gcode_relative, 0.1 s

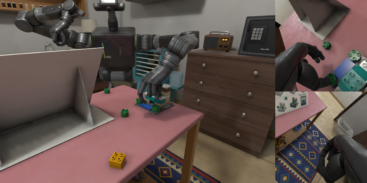R 357 -239 234, 0 0 -100, 87 -50 0, 0, tips 17 41 104, 19 53 106, 7 44 66, -10 41 59, -22 41 53. L 649 232 66, -2 -1 -100, -49 87 0, 46, tips 15 -17 124, 24 -77 125, 6 -77 125, -10 -41 66, -21 -39 59. Base. Camera 1223 198 317, -93 -3 -36, -3 100 0

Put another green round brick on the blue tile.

T1 M100 (thumb) 0.7 -1.0 0.7
T1 M100 (index) 0.2 2.1 0.7
T1 M100 (middle) 0.0 0.0 -3.6
T1 M100 (ring) 0.1 1.2 -2.5
T1 M100 (little) -0.5 1.3 -2.7
T2 G91 G1 X4.0 Y-14.1 Z3.3 A0.3 B0.2 C7.6 S46.9
